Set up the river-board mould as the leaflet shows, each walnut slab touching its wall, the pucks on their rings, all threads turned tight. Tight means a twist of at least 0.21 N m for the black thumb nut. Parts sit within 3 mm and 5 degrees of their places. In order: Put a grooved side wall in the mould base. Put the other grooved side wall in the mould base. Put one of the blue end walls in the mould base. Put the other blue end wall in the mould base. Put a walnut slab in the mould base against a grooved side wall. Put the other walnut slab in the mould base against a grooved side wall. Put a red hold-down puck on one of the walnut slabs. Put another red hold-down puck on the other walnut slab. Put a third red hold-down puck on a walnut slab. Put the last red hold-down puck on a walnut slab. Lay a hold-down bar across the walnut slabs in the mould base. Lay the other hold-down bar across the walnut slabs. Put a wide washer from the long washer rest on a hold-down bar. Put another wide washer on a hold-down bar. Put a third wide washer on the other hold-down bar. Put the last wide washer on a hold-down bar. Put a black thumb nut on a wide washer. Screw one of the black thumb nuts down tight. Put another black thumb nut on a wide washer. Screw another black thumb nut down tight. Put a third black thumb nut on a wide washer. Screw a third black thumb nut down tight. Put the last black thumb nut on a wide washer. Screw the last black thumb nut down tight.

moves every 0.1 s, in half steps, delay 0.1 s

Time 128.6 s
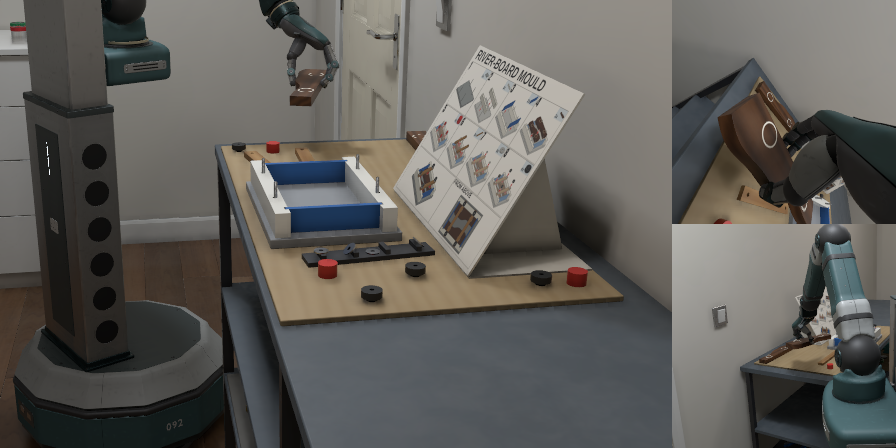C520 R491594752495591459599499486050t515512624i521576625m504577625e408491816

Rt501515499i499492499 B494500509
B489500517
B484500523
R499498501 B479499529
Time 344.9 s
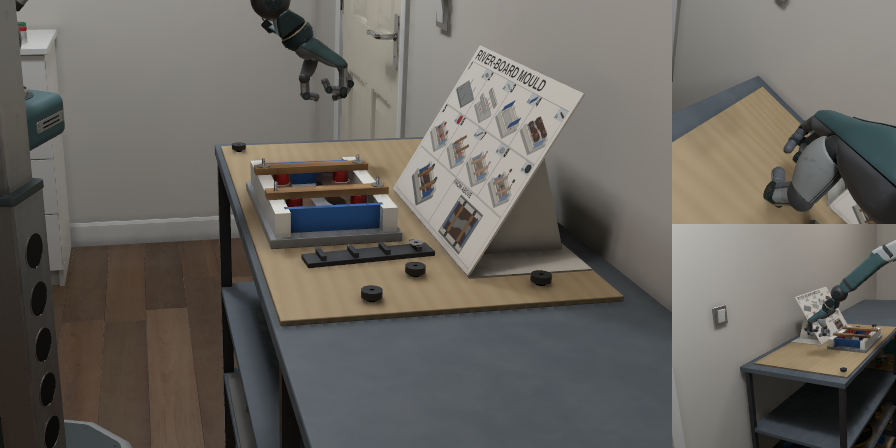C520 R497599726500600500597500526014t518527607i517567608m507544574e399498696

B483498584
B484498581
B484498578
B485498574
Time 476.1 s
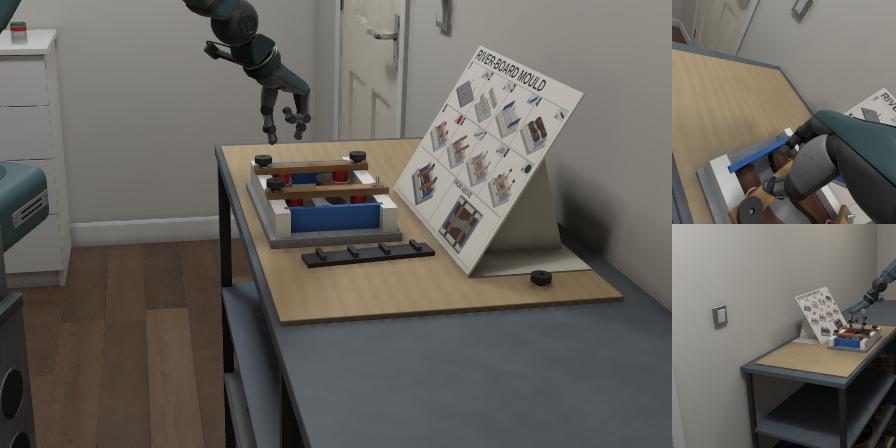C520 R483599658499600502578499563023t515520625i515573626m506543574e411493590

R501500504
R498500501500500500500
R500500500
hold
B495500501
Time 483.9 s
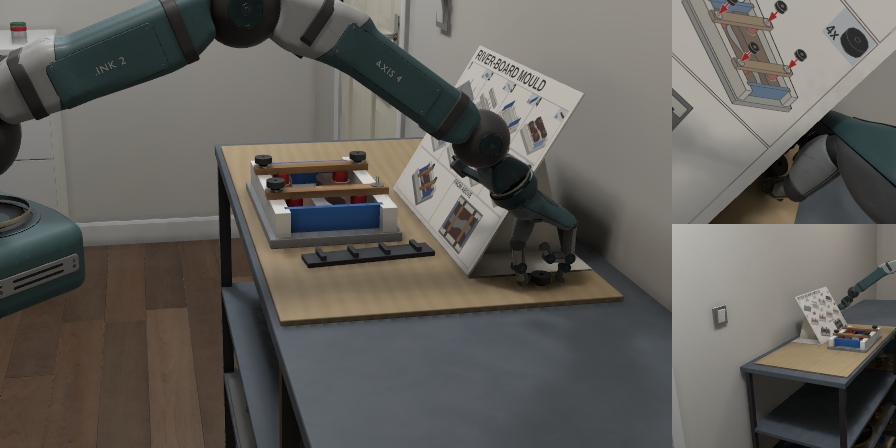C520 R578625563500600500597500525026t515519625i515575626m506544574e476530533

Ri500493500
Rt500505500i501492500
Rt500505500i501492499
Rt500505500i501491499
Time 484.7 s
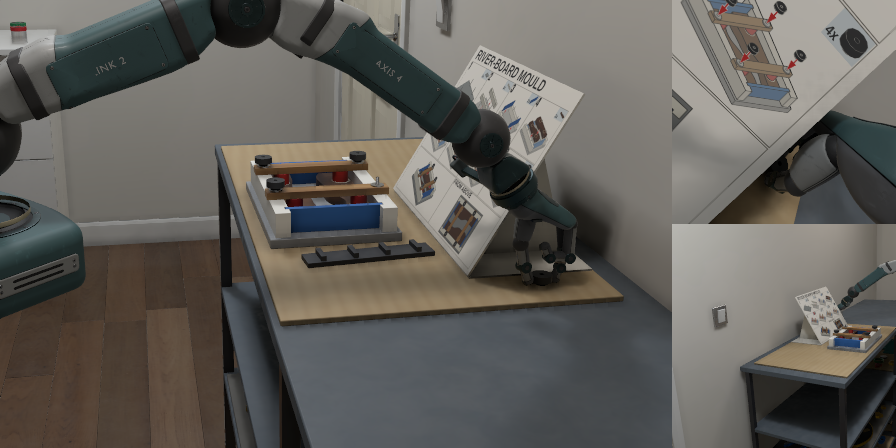C520 R578625563500600500597500525014t515526625i515566626m506544574e476529533

Rm500500497
Rm500500497
Rm500500497
hold
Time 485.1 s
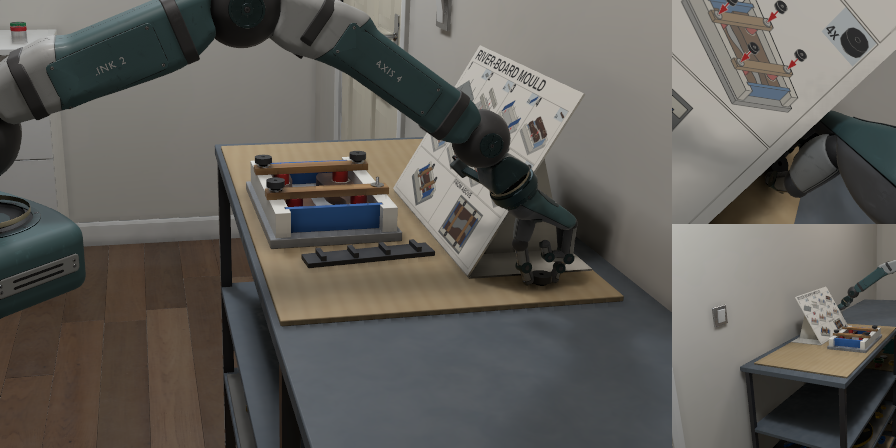C520 R578625563500600500597500525012t515527624i515566626m506544570e476529533

Rm500500497
R500498500
R498482499
R500462500m500500497
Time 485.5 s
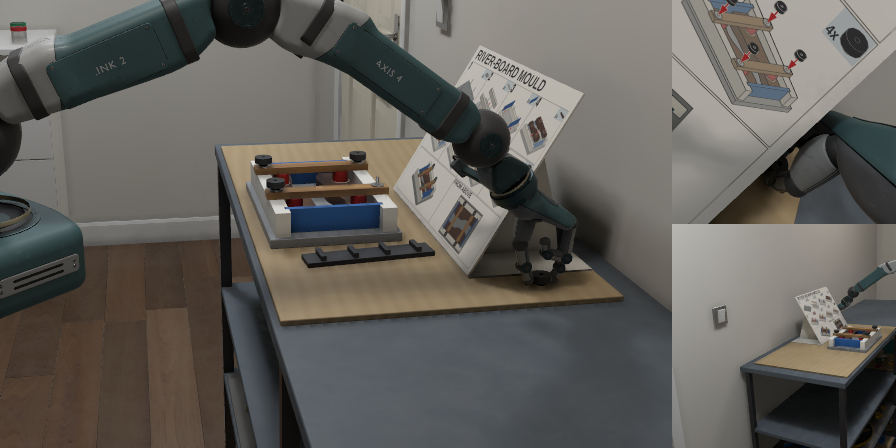C520 R578625563500600500597500525013t515527624i515565626m506544567e476529533

R500438500
R500422500
R500402500m500501498
R500390500
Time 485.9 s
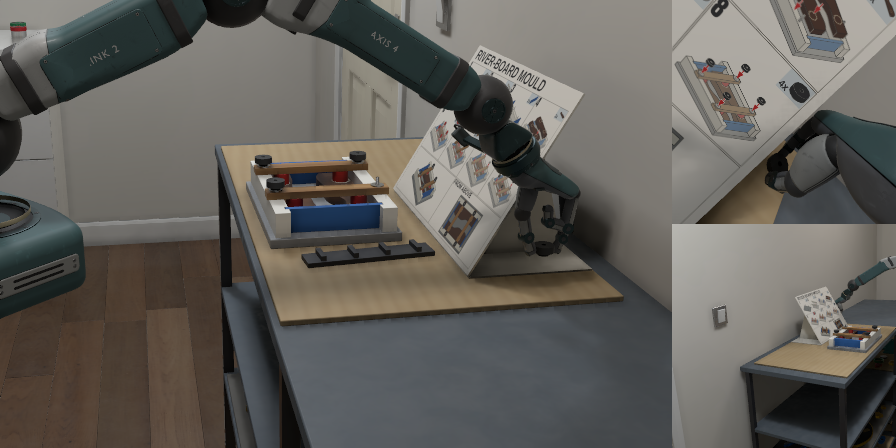C520 R578611563500600500597500525013t515527625i515565626m506544564e473524532

R500384500
R496388499
R481396494
R461412495
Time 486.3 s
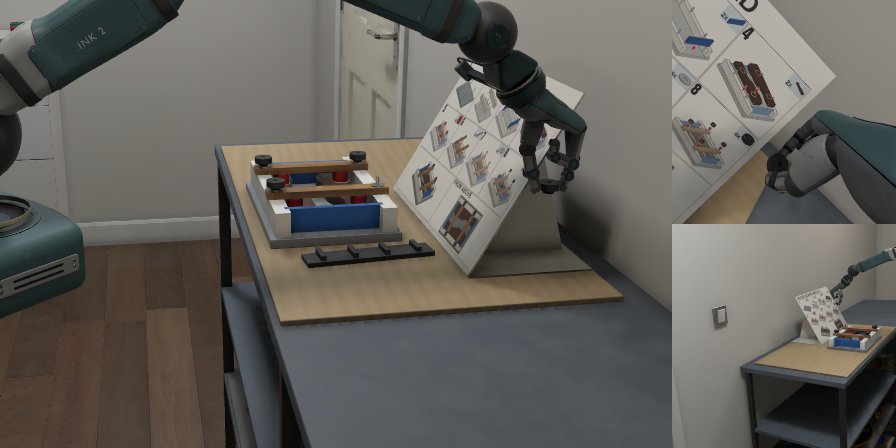C520 R577588563500600500597500525013t515527625i515565626m506545563e468515531

R434452508500496500500
R420494532500492500500
R427520563499486502500
R441526588499484502500
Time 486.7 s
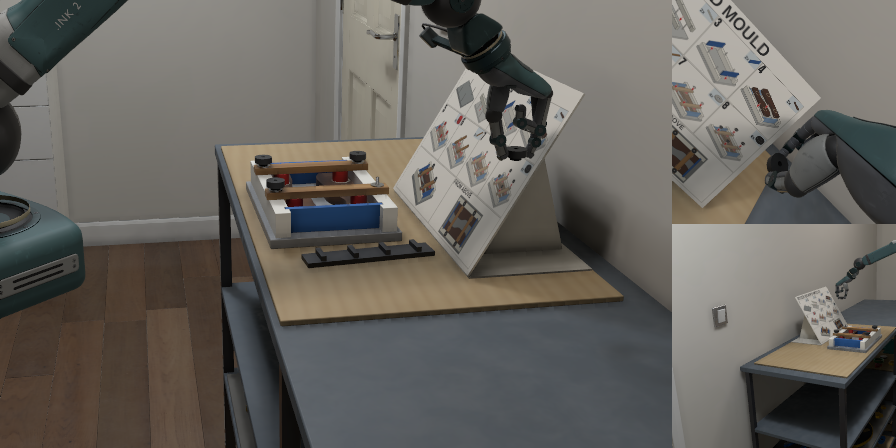C520 R564580566501600500596499529013t515527625i515565626m506545563e457502530

R447530599499482502500
R446528601500482500500
R441528599500482500500
R438528596500482500500
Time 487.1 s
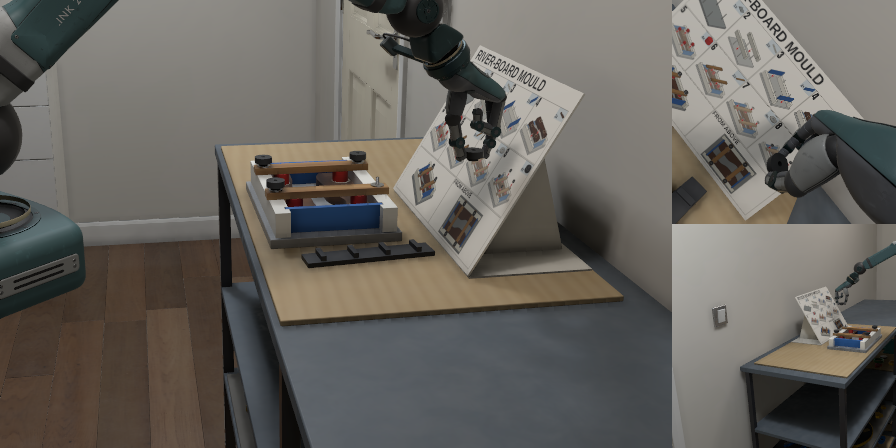C520 R553586586500600500591500541013t515527625i515565626m506545563e453501536

R436528595500482500500
R432528593500480500500
R428528592500480500500
R425528589500482500500
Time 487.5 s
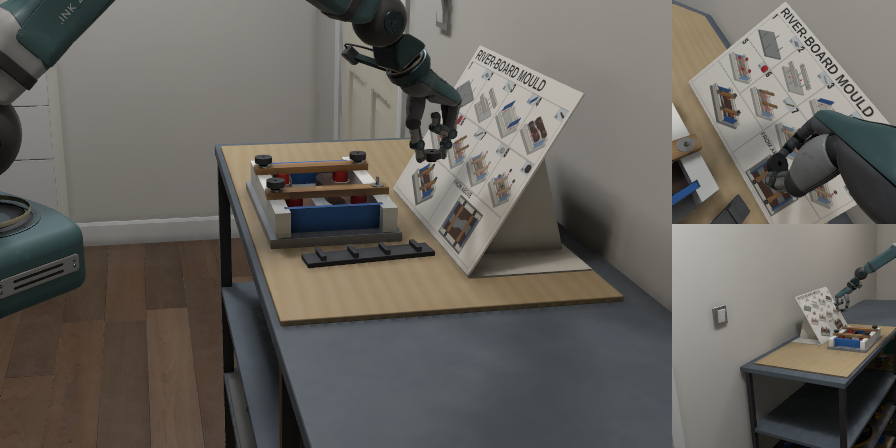C520 R539592605501600500584500554013t515527625i515565626m506545563e450501543

R423528583502482501500
R427528574502484501500
R444530553500488500500
R466532531499492502500
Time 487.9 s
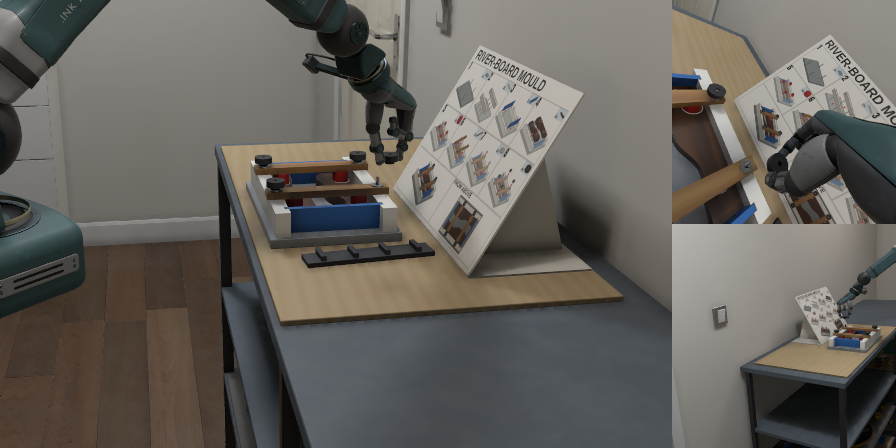C520 R525598621500600500577500564013t515527625i515565626m506545563e446501550

R485522516
hold
R497500503
hold
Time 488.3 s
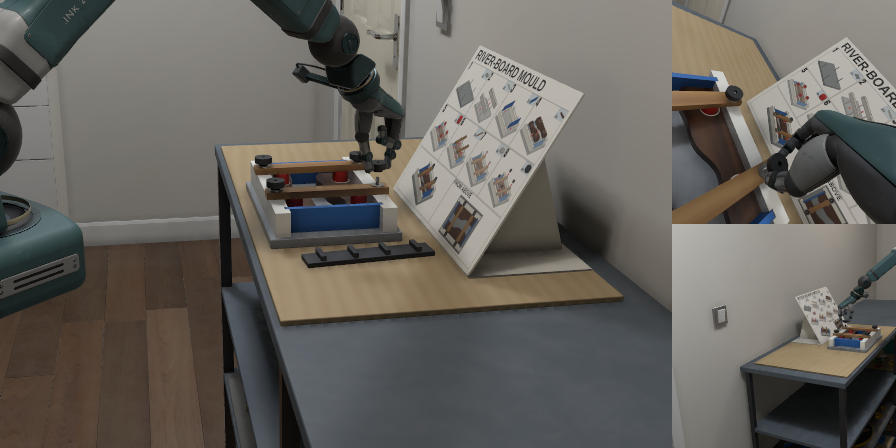C520 R522602623500600500576500565013t515527625i515565626m506545563e446503552

hold
hold
R500504500501500498500
R500508500
R500514500
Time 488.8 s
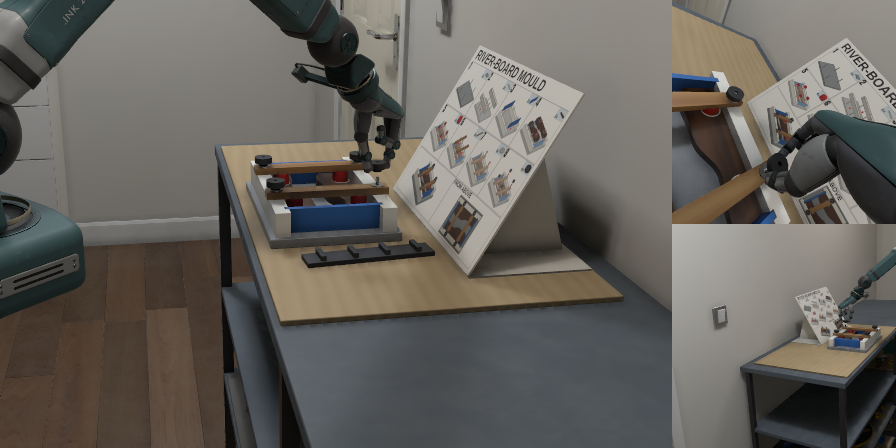C520 R522602623500600500576500565013t515527625i515565626m506545563e446503553

R500516500
R500518500
R500518500
hold
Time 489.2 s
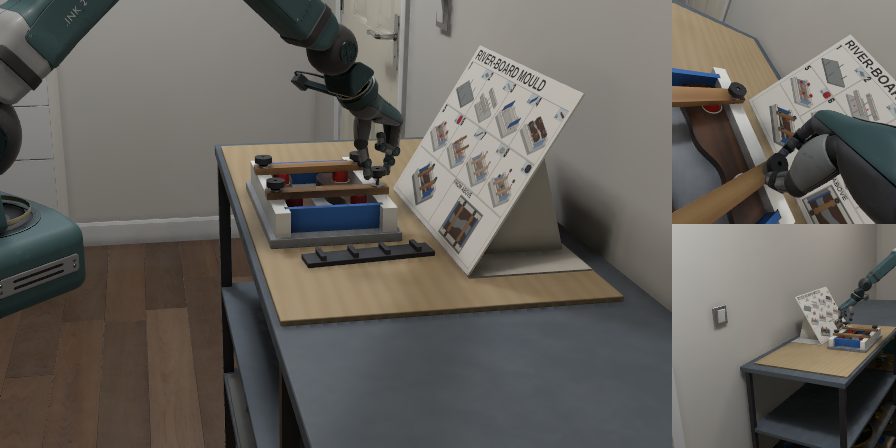C520 R522605624500600500576500565013t515527624i515565626m506545563e446504553

R500504500
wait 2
Rt501504499i501495499
Rt500501500i500501500
Rt500498500i500502500
Rt500496500i500504500
Rt500491500i500508500m500499503
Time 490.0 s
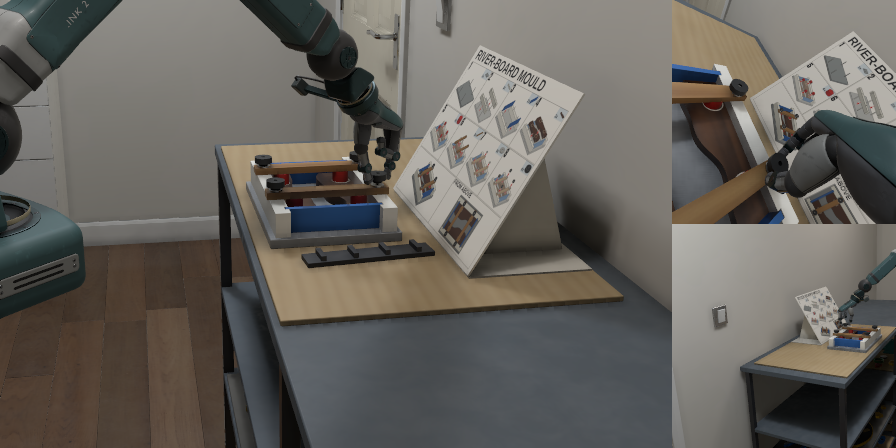C520 R522606624500600500576500565015t515526625i515567626m506545563e447505554

Rt500493500m500499507
R500498500t500496500i500504500m500498507
Rm500499507
Rm500500505
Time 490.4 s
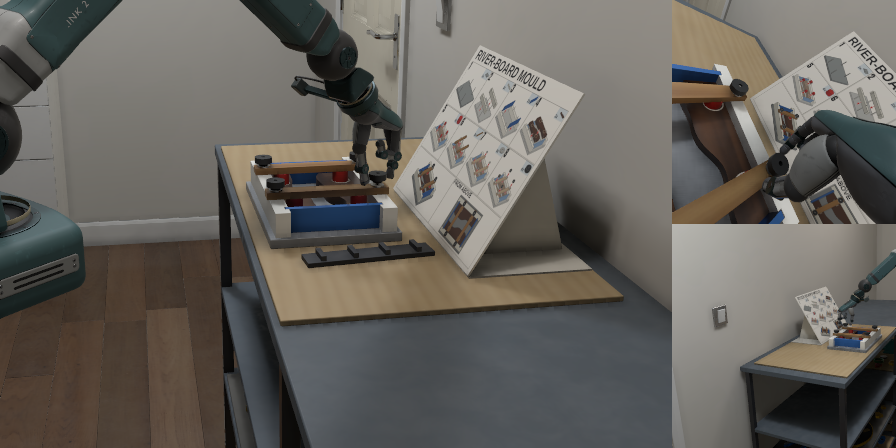C520 R522606624500600500576500565025t515519625i515575626m506543568e447505554

Rm500501504
hold
hold
hold
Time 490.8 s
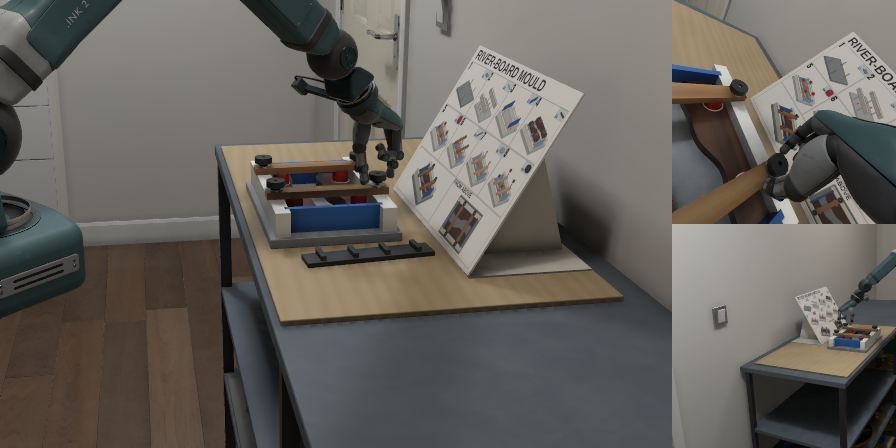C520 R522606624500600500576500565025t515519625i515575626m506544574e447505554

hold
R497500497
R489500489
R490500481
R497500475500504500500
R501500470
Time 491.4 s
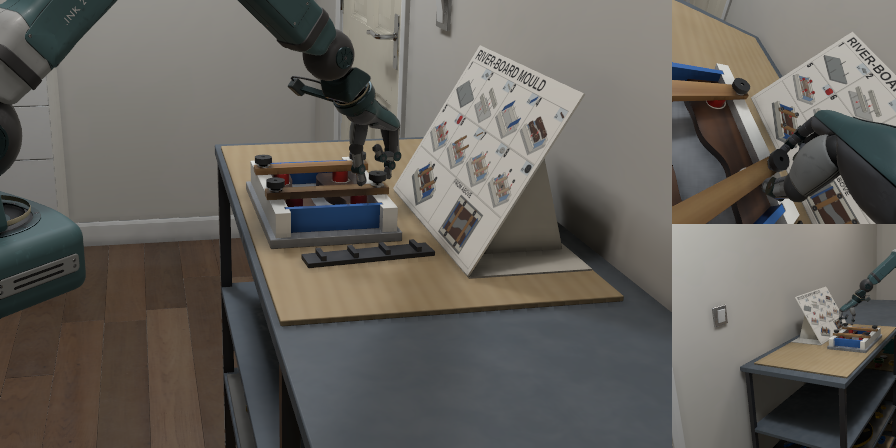C520 R520606622501600500576499565026t515519625i515576626m506544574e446503553

R494500467499504502500i500496499
R484500470
R475502477i501493499
R468500487500498500500i502492499
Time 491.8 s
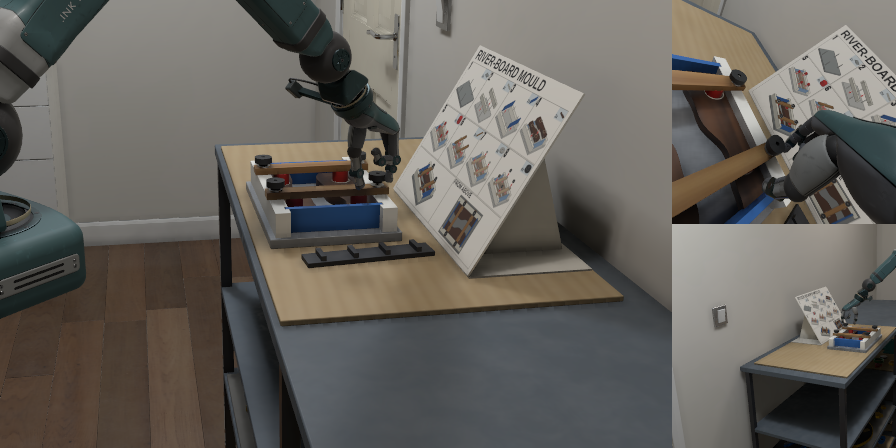C520 R519606616500600500577500563027t515519625i514579626m506544574e445501550

R462500502500496500500i502492499
R467500519500492500500
R476502533498492499500
R491502537499494502500i500501501
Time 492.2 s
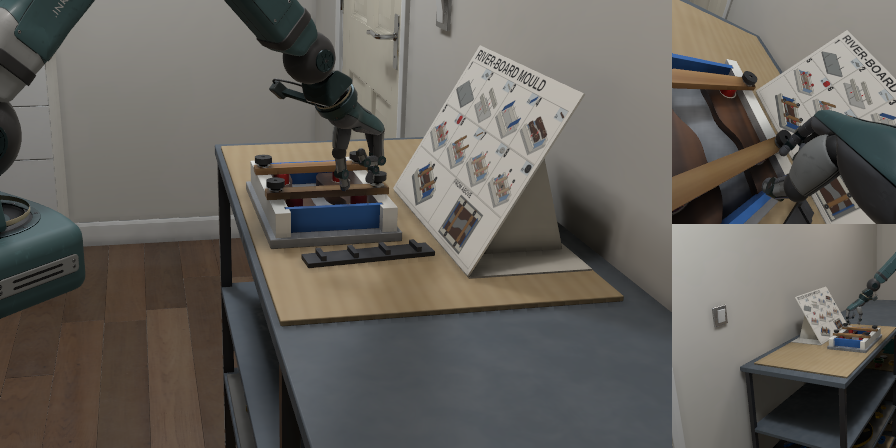C520 R513606615500600501576499565023t515519625i515570624m506544574e442498549

R508502533i500504501
R520502525i500504501
R527500518i499506501
R532500506500502500500i498507501
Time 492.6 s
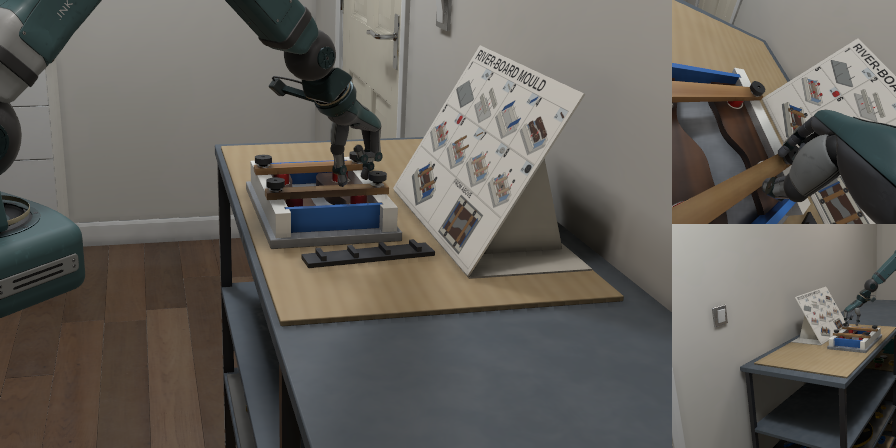C520 R513606622500600500574500567022t515519625i516568625m506544574e443501552

R533500494500504500500i498508501
R532500480501506498500i498507500
R524502469500506500500i498503500
R509500467500506500500
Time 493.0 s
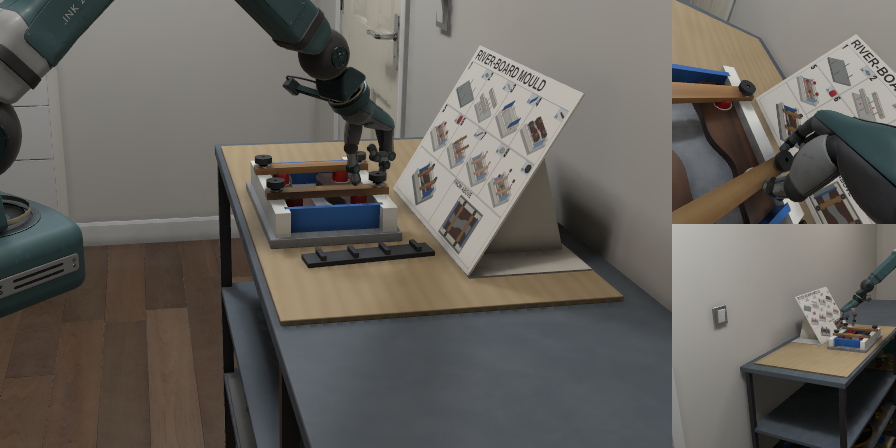C520 R519606622500600500575500566027t515519625i515578626m506544574e445503553

R496500466i499497500
R486500471i500496500
R476500475i501494499
R470498490500498500500i501494499
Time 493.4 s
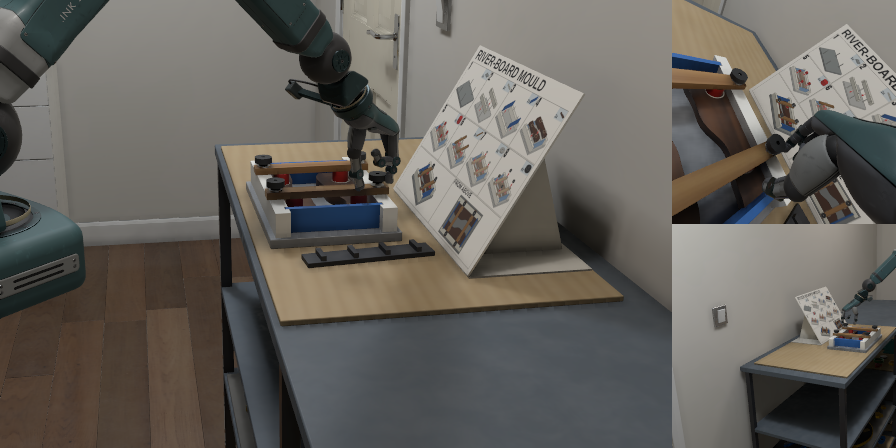C520 R520607616500600500577500564028t515519625i514580626m506544574e445501550

R464500505500496500500i502493499
R468500520500494500500i502494500
R476502533500492500500i502497500
R491502539
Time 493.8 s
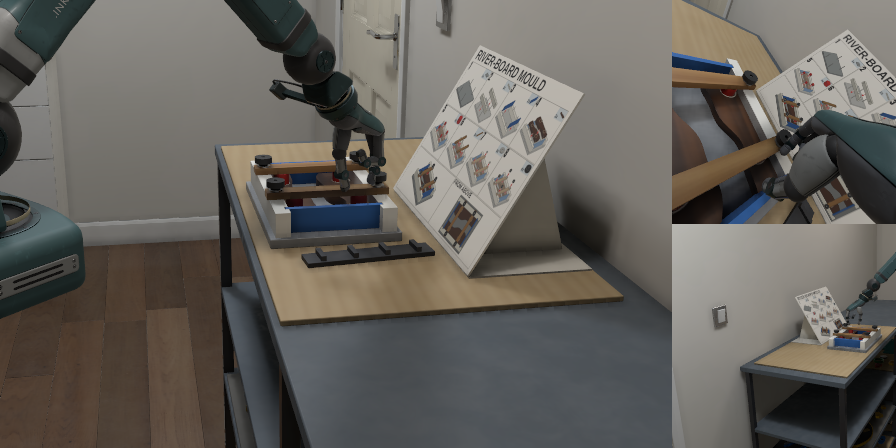C520 R513606615500600501576499565024t515519625i515571625m506544574e442498549

R507502537499496502500i501503501
R521502528i500504501
R527500518500500500500
R532500506501502498500i499507501
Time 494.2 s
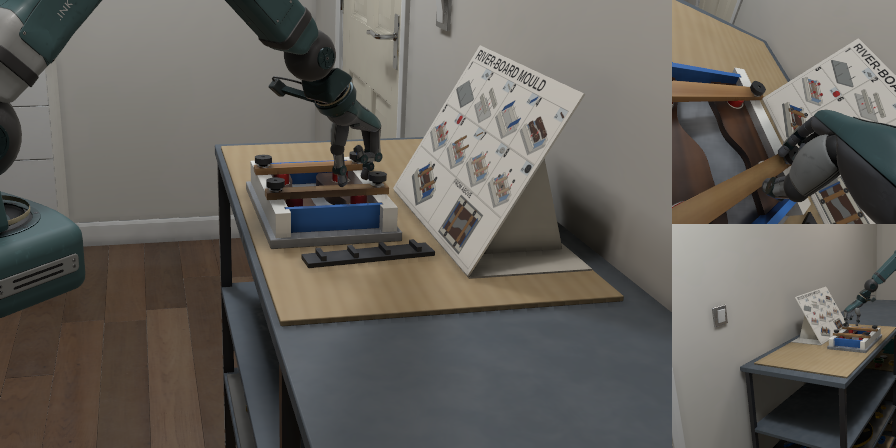C520 R513607622500600500574500567022t515519625i517569625m506544574e443501552

R533500494500504500500i498507501
R532500480500506500500i498507500
R523502470500506500500i498503500
R509500467500506500500i498499499
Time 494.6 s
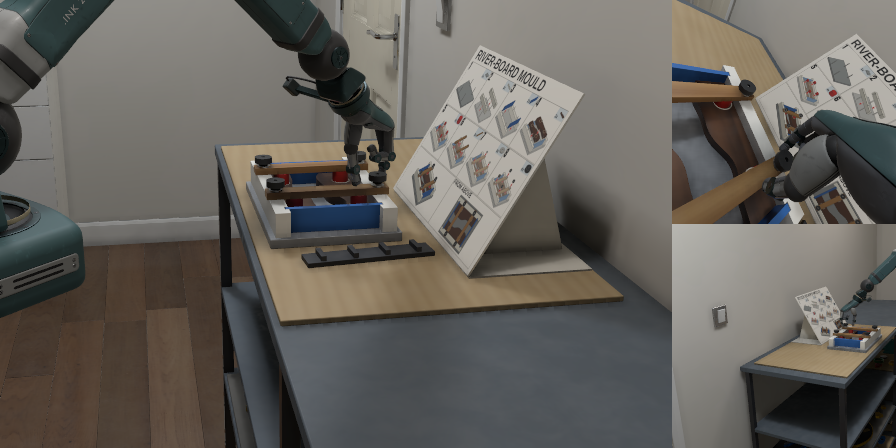C520 R519607622500600500575500566027t515519625i516578626m506544574e446503553

R496500466
R486500471i499495499
R477500476i500493500
R470500488i501492500
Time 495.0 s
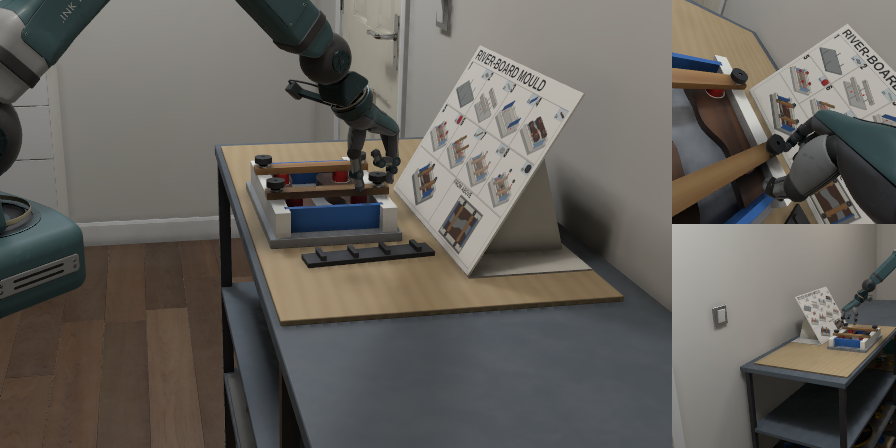C520 R519607616500600500577500564028t515519625i513581625m506544574e445501550

R464500503500496500500i502491500
R467500519500494500500
R475500535500492500500i502496500
R491502539i501500500
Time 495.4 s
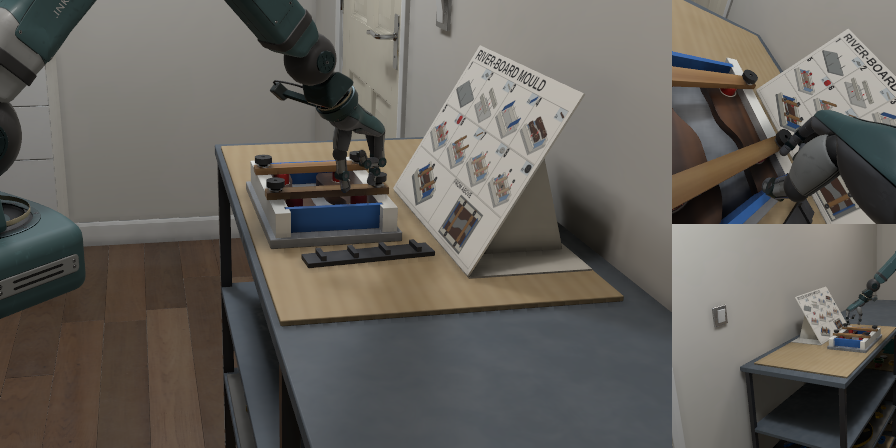C520 R513607615500600501576500565023t515519625i514571625m506544574e442498549

R507502537500496500500i501502500
R520500525i500504500
R527500518i499506501
R533500509500502500500i498508501
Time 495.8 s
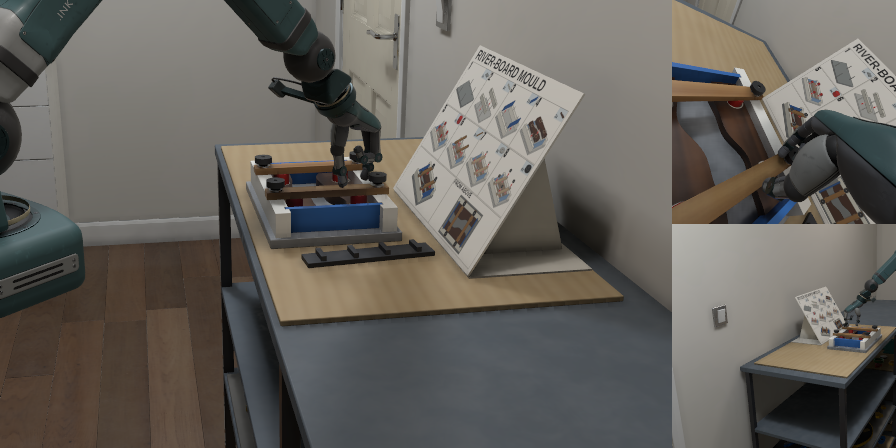C520 R513607622500600500574500567021t515519625i517567624m506544574e443501552

R534500496500504500500i498509501
R532500480500506500500i498509501
R524502469500506500500i498504500
R509500467500506500500
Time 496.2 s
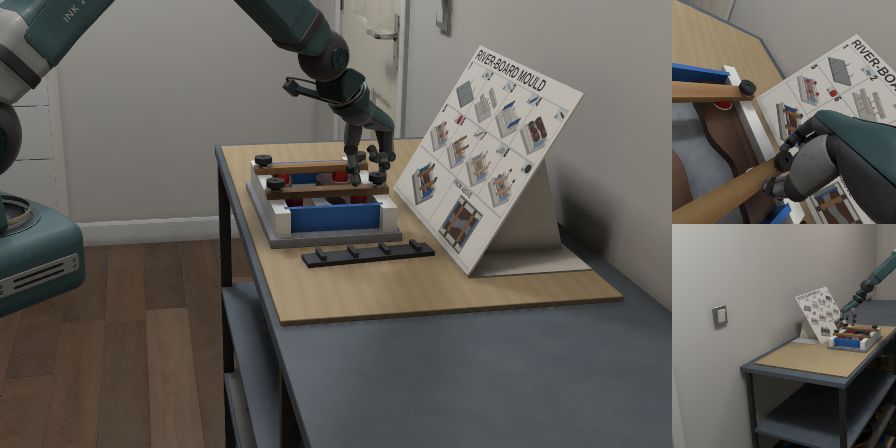C520 R519607622500600500575500566027t515519625i516578626m506544574e446503553

R496500468i499497500
R486498471i500496500
R477500476i500494500
R470500488i501492500
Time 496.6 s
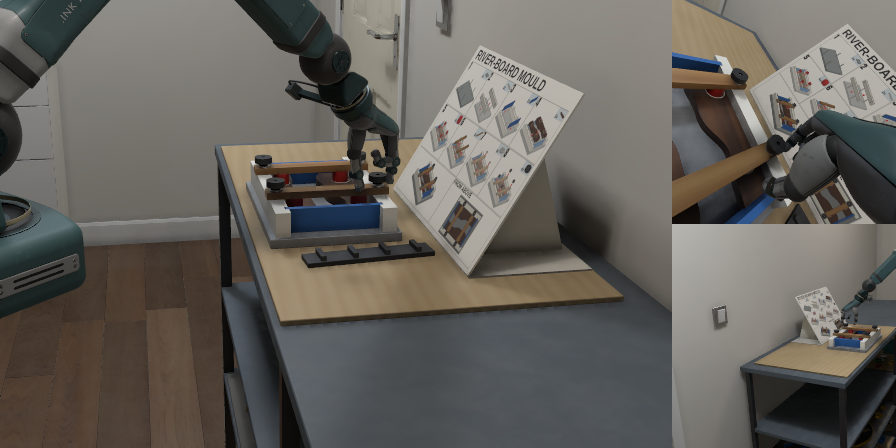C520 R519607616500600500577500564028t515519625i514581626m506544574e445501550

R464500505500496500500i502492499
R467500519500494500500i502492499
R476502533500492500500i502496499
R491502539i501500500
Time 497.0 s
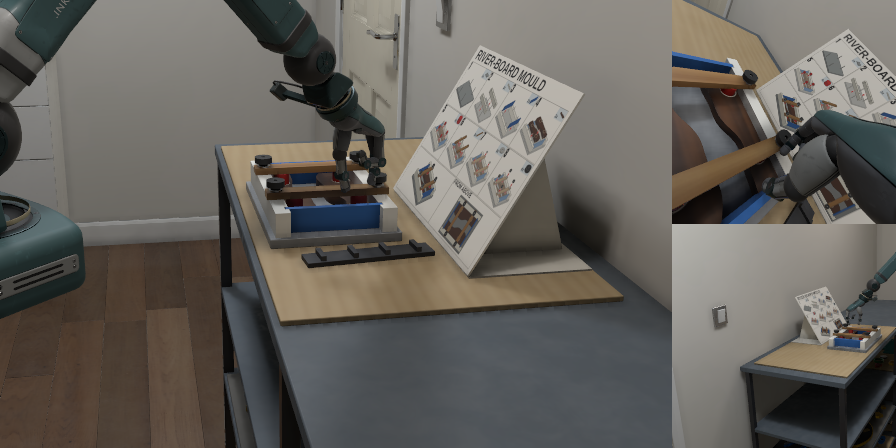C520 R513607615500600501576499565023t515519625i514571625m506544574e442498549

R507502537499496502500i501503501
R519502527i500504501
R527500518i500506501
R533500509500502500500i499507501
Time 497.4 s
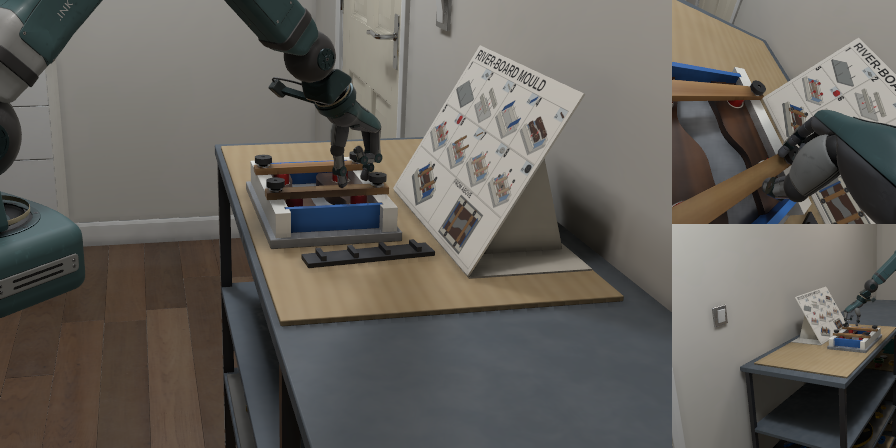C520 R513607622500600500574500567022t515519625i517568624m506544574e443501552

R534500496500504500500i498508501
R529500488i498508501
Ri498504500
R507500494501502498500i498501500
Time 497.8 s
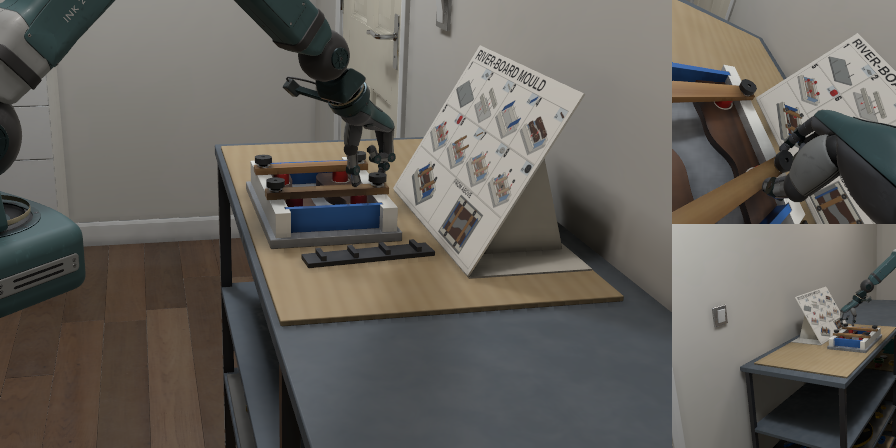C520 R519607623500600500575500566026t515519625i516577626m506544574e446503553

Ri498499500
Ri499497500
R504500491500502500500i500496500
R507500481500504500500
